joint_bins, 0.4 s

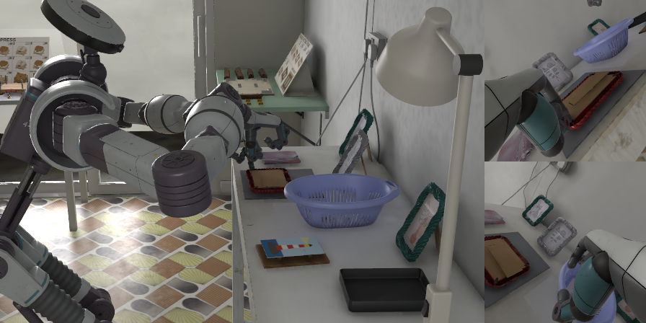R joints 116 70 -76 140 52 -69 62, 618 -194 179, 25 6 -97, 94 22 26, 29, tips 24 24 134, 24 92 135, 9 54 92. L joints 69 60 -49 132 37 -46 35, 647 106 39, 35 -25 -90, -72 55 -43, 0, tips 30 -54 100, 26 -61 154, 8 -55 93. Torso joints 406. Base. Camera 27 -1961 827, 26 90 -34, 96 -27 0

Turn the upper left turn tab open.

128 128 128 128 128 128 128 62 128 128 128 128 128 128 128 128 128 127 132 129 129 130 130 128 0 128 128 128 128 128 128 128 128 128 128 128 128 128
